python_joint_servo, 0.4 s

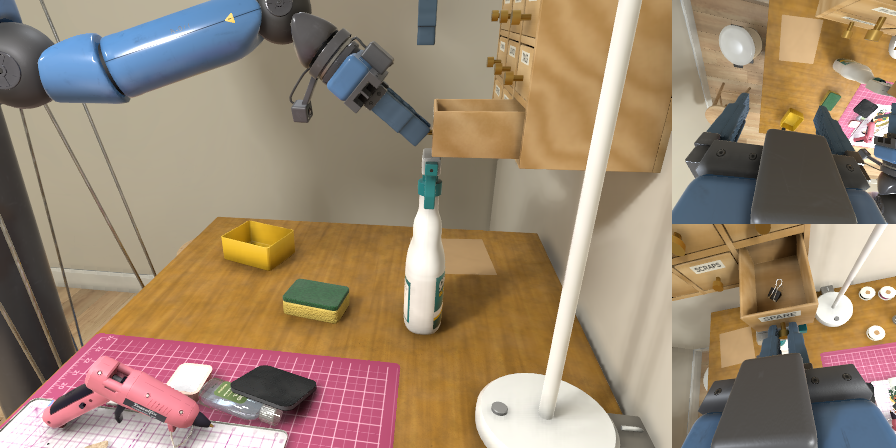R joints -19 16 90 -17 -59 22, 679 -70 302, 77 0 -64, 0 -100 0, 15. L joints 0 49 66 0 -115 0, 683 216 402, 0 0 -100, 0 -100 0, 94. Torso joints 818. Camera 691 -688 442, -18 90 -40, 98 18 -2
right.servo_j([-0.329, 0.280, 1.571, -0.296, -1.025, 0.376])
right.gripper.move(0.015)
left.servo_j([0.000, 0.863, 1.147, 0.000, -2.010, 0.000])
left.gripper.move(0.094)
torso.move(0.818)

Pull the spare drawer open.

right.servo_j([-0.324, 0.275, 1.577, -0.284, -1.023, 0.361])
right.gripper.move(0.028)
left.servo_j([0.000, 0.862, 1.151, 0.000, -2.012, 0.000])
